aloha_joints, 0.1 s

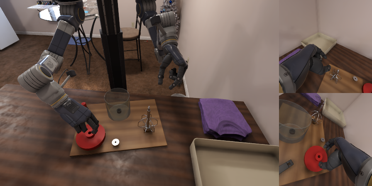R joints 29 62 -41 55 63 -79 -44, 645 -216 90, 0 0 -100, 64 77 0, 56, tips 15 12 124, 24 82 125, 6 82 125, -10 40 66, -21 39 59. L joints 7 54 -23 87 10 -85 66, 661 93 243, 36 -51 -78, -84 -54 -4, 16, tips 15 -25 125, 15 -68 125, 6 -44 75, -10 -40 67, -22 -39 60. Torso joints 596. Base. Camera 1004 -111 556, -70 21 -68, 29 96 0
[0.122, 0.946, -0.403, 1.520, 0.179, -1.479, 1.147, 0.16, 0.015, -0.025, 0.125, 0.015, -0.068, 0.125, 0.006, -0.044, 0.075, -0.010, -0.040, 0.067, -0.022, -0.039, 0.060, 0.514, 1.080, -0.723, 0.963, 1.097, -1.377, -0.770, 0.58, 0.015, 0.012, 0.124, 0.024, 0.082, 0.125, 0.006, 0.082, 0.125, -0.010, 0.040, 0.066, -0.021, 0.039, 0.059, 0.596, 0.000, 0.000, 0.000]

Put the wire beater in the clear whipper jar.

[0.001, 0.834, -0.343, 1.522, 0.013, -1.426, 1.244, 0.17, 0.014, -0.025, 0.125, 0.015, -0.069, 0.125, 0.006, -0.044, 0.075, -0.010, -0.040, 0.067, -0.021, -0.038, 0.059, 0.514, 1.079, -0.722, 0.963, 1.097, -1.377, -0.771, 0.58, 0.015, 0.011, 0.124, 0.024, 0.082, 0.125, 0.007, 0.082, 0.125, -0.010, 0.040, 0.066, -0.021, 0.039, 0.059, 0.597, 0.000, 0.000, 0.000]
